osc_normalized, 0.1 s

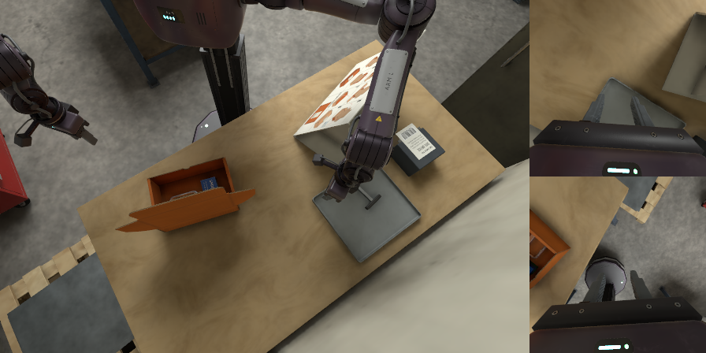R 433 -274 1072, 0 0 -100, -18 -98 0, 45. L 456 456 990, 0 -11 -99, -94 35 -4, 47. Base. Camera 713 288 1786, -32 -4 -95, -15 99 1

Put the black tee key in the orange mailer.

[0.000, 0.000, 0.000, 0.000, 0.000, 0.000, 0.19, -0.028, 0.150, -0.009, 0.027, -0.004, -0.086, 0.21, 0.000, 0.000, 0.000]
